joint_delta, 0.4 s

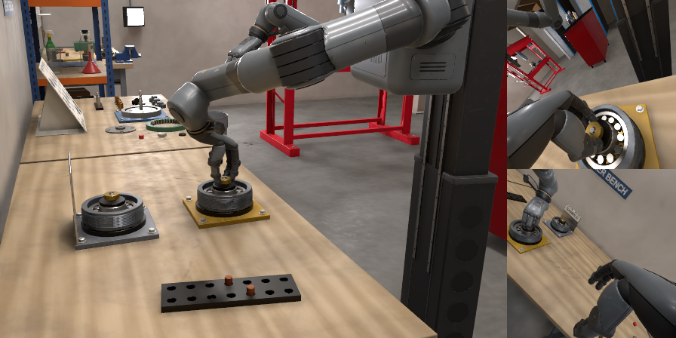R joints -34 48 46 134 80 -80 -15, 356 -467 267, 0 -1 -100, 95 33 0, 71, tips 17 3 124, 28 90 125, 6 90 125, -13 40 67. L joints 69 32 -81 86 113 -64 -78, 462 -46 89, 0 0 -100, 69 72 0, 26, tips 17 -25 124, 25 -68 125, 6 -67 125, -13 -40 61. Torso joints 784. Camera 574 1158 492, -15 -94 -30, -99 15 0

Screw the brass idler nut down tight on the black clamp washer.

R499499501501501500500499t500500500i500500499m500500500r500500500 L557332479312496220102485t502482495i499510497m500508497r500499497
